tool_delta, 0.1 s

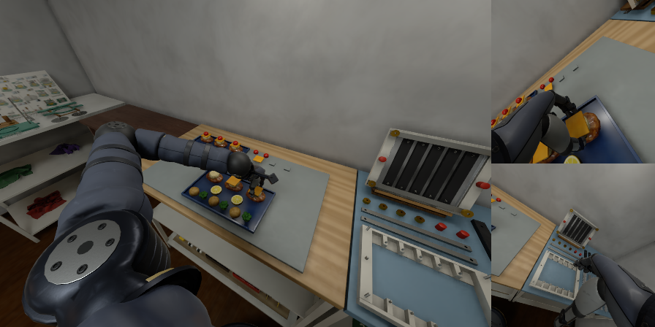R 301 194 30, 0 100 0, 65 0 76, 96, tips 15 -12 123, 21 106 124, 4 106 125, -13 107 122, -28 104 102. L 43 502 453, 0 100 0, -48 0 -88, 43, tips 15 -13 125, 24 -70 126, 6 -71 125, -10 -41 61, -22 -40 55. Base. Camera 563, 0 63 77, 100 0 0

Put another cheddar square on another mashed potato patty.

R500500500 L500500499500500499502t500502500i500498500m500498500r500500500l500501501 B500500500
